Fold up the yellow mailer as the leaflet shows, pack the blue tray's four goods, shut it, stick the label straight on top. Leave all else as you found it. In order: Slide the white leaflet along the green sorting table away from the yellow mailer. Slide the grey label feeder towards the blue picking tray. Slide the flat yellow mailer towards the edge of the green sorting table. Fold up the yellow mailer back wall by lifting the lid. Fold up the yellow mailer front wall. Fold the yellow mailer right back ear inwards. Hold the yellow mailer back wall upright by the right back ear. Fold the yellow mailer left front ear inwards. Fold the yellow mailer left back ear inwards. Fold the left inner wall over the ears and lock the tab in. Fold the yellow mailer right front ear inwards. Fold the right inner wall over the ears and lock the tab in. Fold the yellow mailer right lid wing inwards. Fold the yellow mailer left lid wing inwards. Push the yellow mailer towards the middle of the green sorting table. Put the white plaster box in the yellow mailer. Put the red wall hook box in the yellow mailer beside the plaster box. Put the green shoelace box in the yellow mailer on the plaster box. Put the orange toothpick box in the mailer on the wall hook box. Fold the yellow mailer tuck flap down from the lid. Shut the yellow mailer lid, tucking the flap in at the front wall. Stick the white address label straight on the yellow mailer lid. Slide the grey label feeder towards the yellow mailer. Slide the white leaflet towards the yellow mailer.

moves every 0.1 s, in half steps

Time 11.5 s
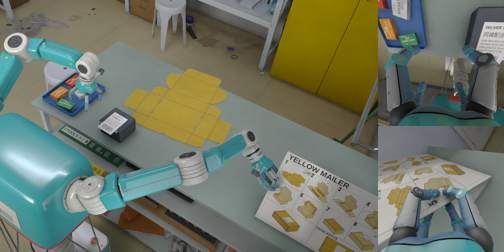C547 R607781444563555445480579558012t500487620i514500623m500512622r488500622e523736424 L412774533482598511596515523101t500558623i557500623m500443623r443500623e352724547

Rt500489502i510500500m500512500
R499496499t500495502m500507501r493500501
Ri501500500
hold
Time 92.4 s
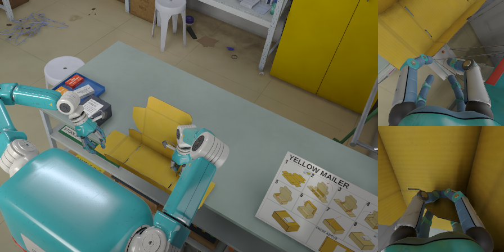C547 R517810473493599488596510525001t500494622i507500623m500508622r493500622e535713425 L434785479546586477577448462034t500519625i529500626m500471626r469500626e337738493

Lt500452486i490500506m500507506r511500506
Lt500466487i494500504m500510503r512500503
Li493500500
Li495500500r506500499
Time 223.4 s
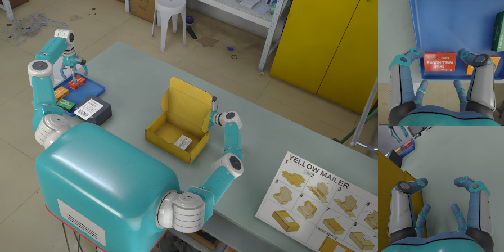C547 R533802551428544554554584502070t500459623i542500623m500542623r458500623e559770451 L383799601509599495524493403088t500550623i550500623m500449624r450500624e371742532

L497478500510500516500
L497484500508500511500
L497490500
L500494500
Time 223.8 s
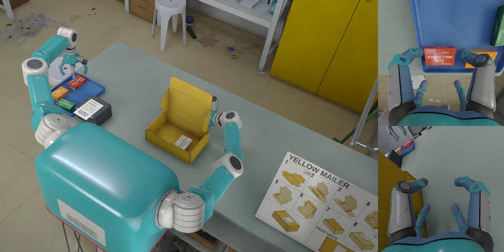C547 R533803551428544554554584502070t500459623i542500623m500542623r458500623e559770451 L382796602500600500524500403089t500551623i551500623m500449624r449500624e368740530

hold
hold
L500516497
L501538499500498500500
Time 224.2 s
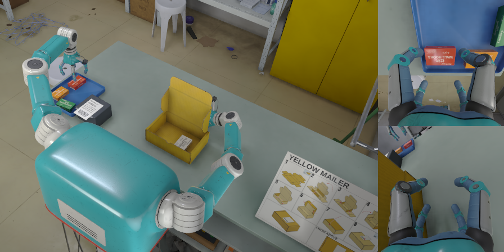C547 R533803551428544554554584502070t500459623i542500623m500542623r458500623e559770451 L382797602500600500524500403089t500551623i551500623m500449624r449500624e368740530

L501554499
L500558500
L499548499
L499534499
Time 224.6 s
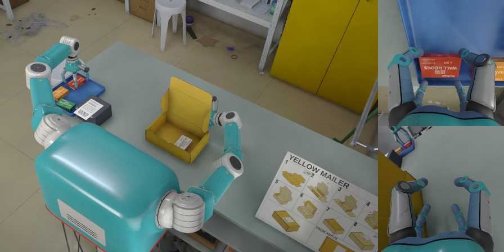C547 R533803551428544554554584502070t500459623i542500623m500542623r458500623e559770451 L383809602500600500525500403089t500551623i551500623m500449624r449500624e369746531

L499516499
hold
hold
Lt500495500i496500500m500503500r503500500
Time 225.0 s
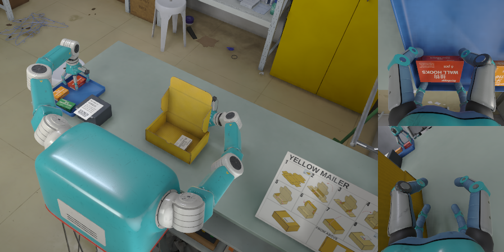C547 R533803551428544554554584502070t500459623i542500623m500542623r458500623e559770451 L383812602500600500525500403089t500551623i551500623m500449624r449500624e370747531

Lt500487500i488500500m500511500r511500500
Lm500511500
Lt500491500i488500500m500511500r511500500
Lt500500499i499500499m500501499r502500499
Lt500496499i494500499m500506499r507500499
Lt500492498i489500498m500512498r512500498
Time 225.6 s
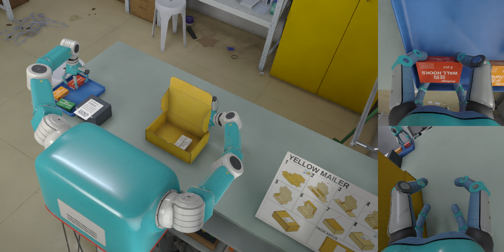C547 R533803551428544554554584502070t500459623i542500623m500542623r458500623e559770451 L383812602500600500525500403070t500541623i541500623m500457623r457500623e370747531

Lt500491499i487500498m500514498r514500498
hold
Lm500512498
Lt500492498i488500498
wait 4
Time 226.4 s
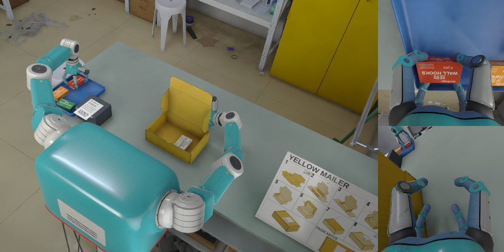C547 R533803551428544554554584502070t500459623i542500623m500542623r458500623e559770451 L383812602500600500525500403068t500540623i541500623m500458623r457500623e370747531

hold
L499494499
L500482500
L503466497
L514446489
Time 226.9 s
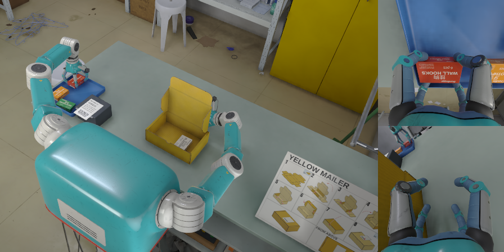C547 R533803551428544554554584502070t500459623i542500623m500542623r458500623e559770451 L383809602500600500525500403068t500540623i541500623m500458623r457500623e369745531

L526430481
L539416471
L549414464
L560426453
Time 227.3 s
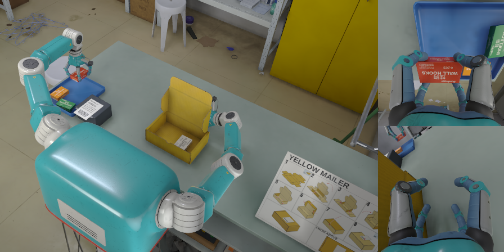C547 R533803551428544554554584502070t500459623i542500623m500542623r458500623e559770451 L391793596500600500525500403068t500540623i541500623m500458623r457500623e364737528

L570446440
L576468432
L580486428
L582496426
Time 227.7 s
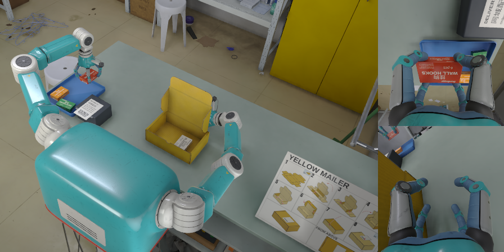C547 R533803551428544554553584502070t500459623i542500623m500542623r458500623e559770451 L407785583500600500525500403068t500540623i541500623m500458623r457500623e361733526

L580498425
L580496425
L580496425499502499500e520496512
L582498426
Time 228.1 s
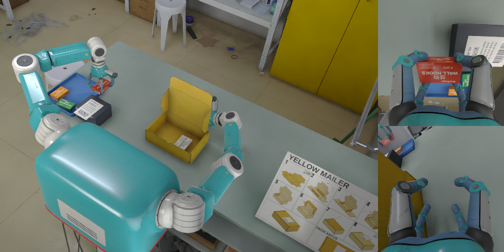C547 R533803551428544554554584502070t500459623i542500623m500542623r458500623e559770451 L424785567500600500524500403068t500540623i541500623m500458623r457500623e363732527

L582498426
L582498426
L582496426
L580496425t500492499i488501498m499512498r513501498
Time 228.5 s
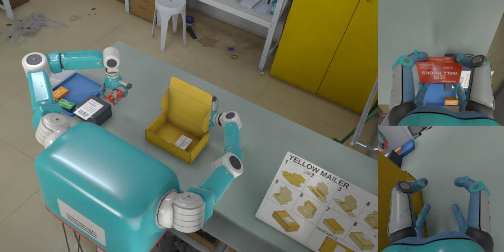C547 R533803551428544554553584502070t500459623i542500623m500542623r458500623e559770451 L442786551500600500524500403068t500540623i541500623m500458623r457500623e372734532

L580496425i488501498m499512498r513501498
L580498428i488501498m499512498r513501498e572504522
L583498428i488501498m499512498r513501498e579502521
L584496429i488501498m499512498r513501498
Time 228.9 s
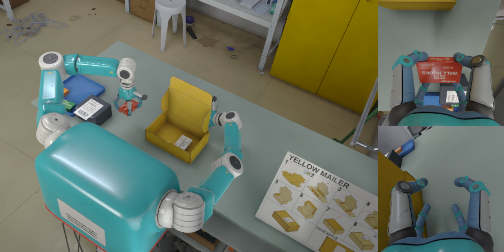C547 R533803551428544554554584502070t500459623i542500623m500542623r458500623e559770451 L459785535500600500524500403068t500540623i541500623m500458623r457500623e387735537

L586496431i488501498m499512498r513501498
L587498435i488502498m499512498r513502498
L590498438i488502498m499512498r513502498
L593500446i488502498m499512498r513502498
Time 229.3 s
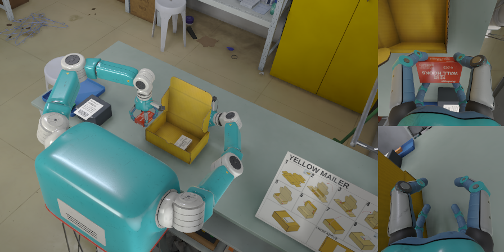C547 R533803551428544554554584502070t500459623i542500623m500542623r458500623e559770451 L478786521500600500524500403068t500540623i541500623m500458623r457500623e408736538

L595502458i488502498m499512498r513502498
L588504481i488502498m499512498r513502498
L575506505i488502498m499512498r513502498
L552506525i488502498m499512498r513502498
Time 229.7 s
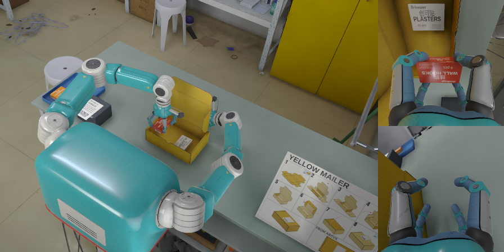C547 R533803551428544554554584502070t500459623i542500623m500542623r458500623e559770451 L497787517499600500524500403068t500540623i541500623m500458623r457500623e427738535

L532504533i488502498m499512498r513502498
L514500523i488502498m499512498r513502498
Li488502498m499512498r513502498
Li488502498m499512498r513502498
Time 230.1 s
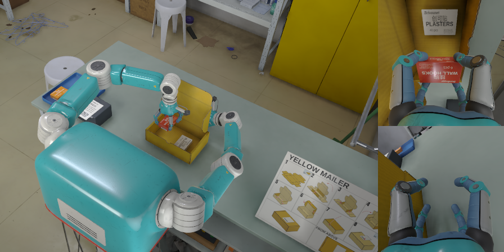C547 R533803551428544554554584502070t500459623i542500623m500542623r458500623e559770451 L501788521500600500524500403068t500540623i541500623m500458623r457500623e430738534

Li488502498m499512498r513502498
L499500499i488502498m499512498r513502498
L501514499i488502498m498512498r513502498
L501534499i488502498m498512498r513502498
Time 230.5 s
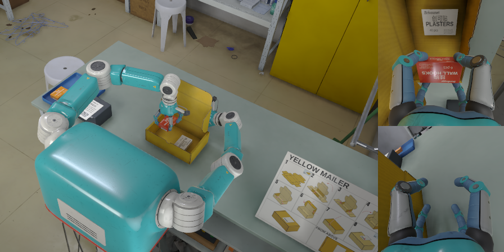C547 R533803551428544554554584502070t500459623i542500623m500542623r458500623e559770451 L501789521500600500524500403068t500540623i541500623m500458623r457500623e430739534

L501562499i488502498m498512498r513502498
L500582500i488502498m498512498r513502498
L501576499i488502498m498512498r513502498
L501556499i488502498m498512498r513502498
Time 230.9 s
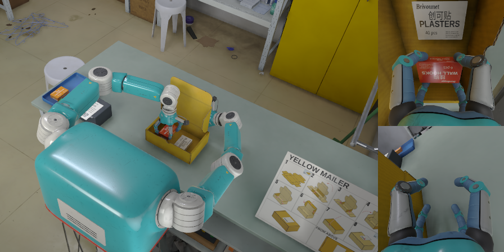C547 R533803551428544554554584502070t500459623i542500623m500542623r458500623e559770451 L502805521500600500524500403068t500540623i541500623m500458623r457500623e431747533

L500538500i488502498m498512498r513502498
L499526499t500494499i491502499m499509499r510502499
L499512499t500498500i497501500m500503500r503501500
Lt500501500i501500500m500499500r499500500
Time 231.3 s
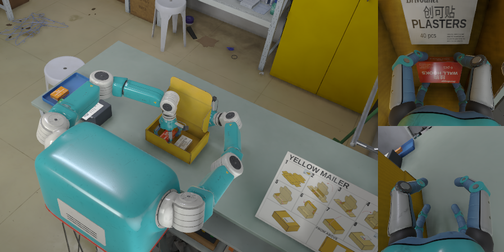C547 R533803551428544554554584502070t500459623i542500623m500542623r458500623e559770451 L502812521500600500524500403069t500540623i541500623m500458623r457500623e431751533

Lt500502500i502500500m500498500r498500500
Lt500503500i503500500m500497500r497500500
Lt500504500i504500500m500496500r496500500
Lt500510500i509500500m500491500r491500500
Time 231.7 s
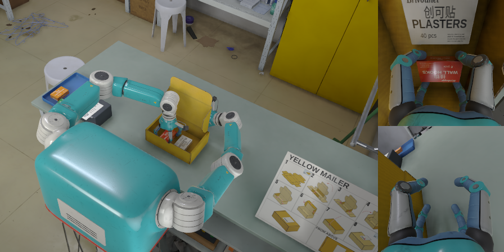C547 R533803551428544554554584502070t500459623i542500623m500542623r458500623e559770451 L502812521500600500524500403076t500544623i544500623m500455623r454500623e431751533

Lt500508500m500493500r494500500
Lt500505500i505500500m500496500r497500500
hold
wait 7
L499494499
